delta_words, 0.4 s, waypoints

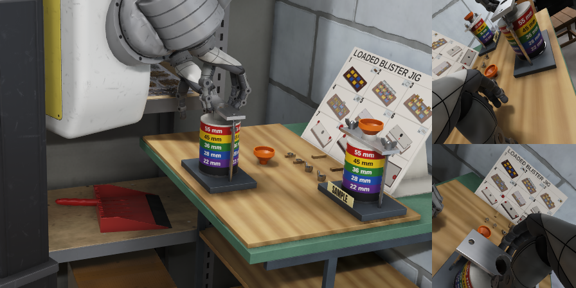R 39 489 1605, 0 100 -1, 91 1 42, 40, tips 14 22 134, 25 79 135, 7 79 135, -12 79 131. L -24 600 1823, 0 100 0, -81 0 59, 64, tips 12 -11 134, 25 -91 136, 7 -91 135, -11 -92 131. Base. Camera 685, 2 34 94, 100 -6 0

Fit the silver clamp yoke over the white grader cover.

R right 1 down 3 close 15t500529492i499484496m500493498r500495499 L right 0 open 1t500500500i500500500m500500500r500499500 B500500500
